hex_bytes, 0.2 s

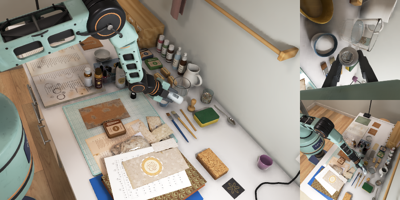R 209 826 866, 75 59 29, 41 -77 50, 34. Camera 883, 8 70 71, 99 -12 0

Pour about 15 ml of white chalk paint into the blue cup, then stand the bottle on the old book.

80B7F97F18D98B0880B2B
